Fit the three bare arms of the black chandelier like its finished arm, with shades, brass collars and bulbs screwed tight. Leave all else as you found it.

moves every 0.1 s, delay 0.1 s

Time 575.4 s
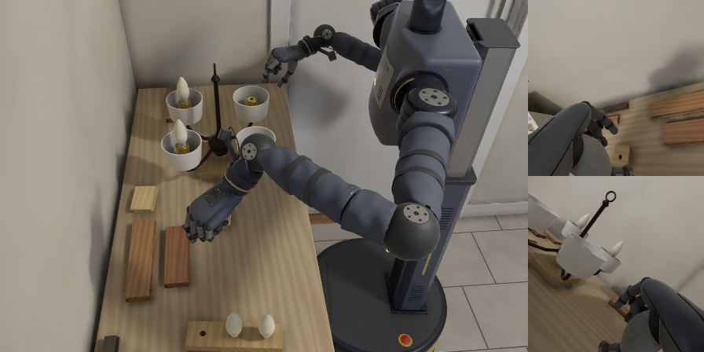C544 R507733604452585477423447464032t515514624i515579626m506544574r490540566l479539560e620730612 L473708418495600502583503555031t515485624i515422625m506457575r490460566l478461560e565663384

L521517455499489497500
L519521459499488497500
L515526465499488497500
L511529475499490498500
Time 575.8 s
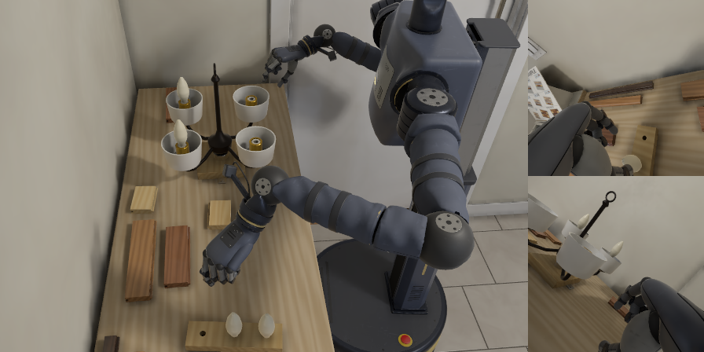C544 R507733604452585477423447464032t515514624i515579626m506544574r490540566l479539560e620730612 L482717398499600500573500569031t515485624i515422625m506457575r490460566l478461560e575664383

L507530484500491500500
L503524492500493500500
L501517497499496500500
L500508500499498500500
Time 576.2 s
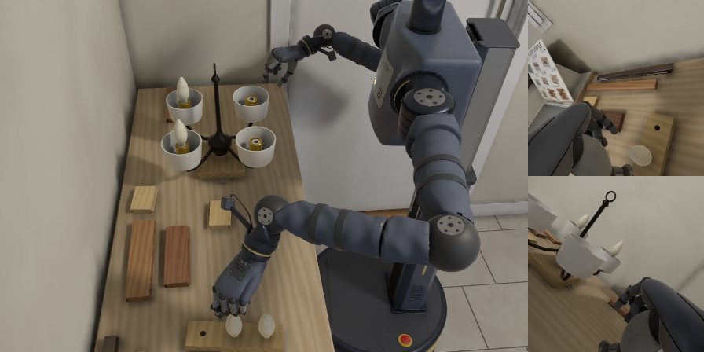C544 R507733604452585477423447464032t515514624i515579626m506544574r490540566l479539560e620730612 L485729392500600500564500577031t515485624i515422625m506457575r490460566l478461560e575665383

L500502501500499500500
hold
hold
L500505500t500499500i500501500
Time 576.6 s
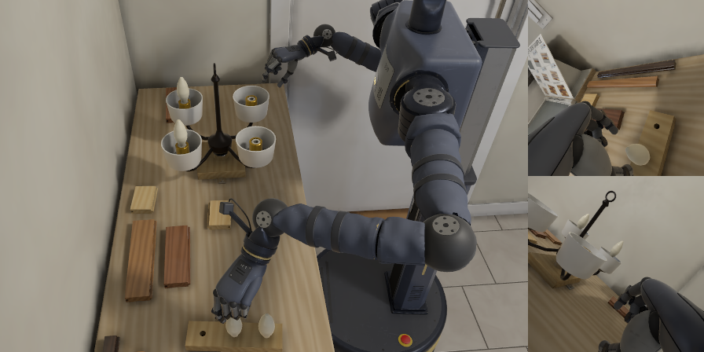C544 R507733604452585477423447464032t515514624i515579626m506544574r490540566l479539560e620730612 L485730392500600500563500578031t515485624i515422625m506457575r490460566l478461560e575665383

L500511500t501494499i501506499m500500499r500500499l501500499
L500516500t500497500i500503500m500500499r500500501l501500500
L500518500t500495500i500504500r500499500l501500499
L500518501t499500500i500499500m500500501r500500501l500500501
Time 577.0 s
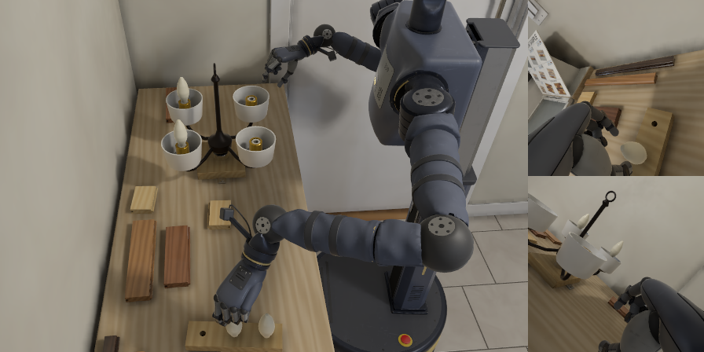C544 R507733604452585477423447464032t515514624i515579626m506544574r490540566l479539560e620730612 L485736392500600500563500578025t515481624i515426625m506457574r490460566l479461560e573666383

L501516501t500501500i500499500m500500501l500499500
L500513500l500500501
L500510500t500501500l500500499
hold
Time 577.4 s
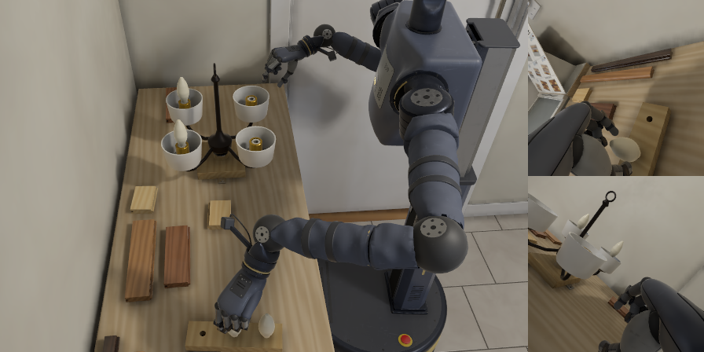C544 R507733604452585477423447464032t515514624i515579626m506544574r490540566l479539560e620730612 L485742392500600500563500578026t515482624i515425625m506457574r490460566l479461560e571667383

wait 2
Lt500495500i500504500
Ll500500501
Lt500495500i500504500
Lt500496500i500504500
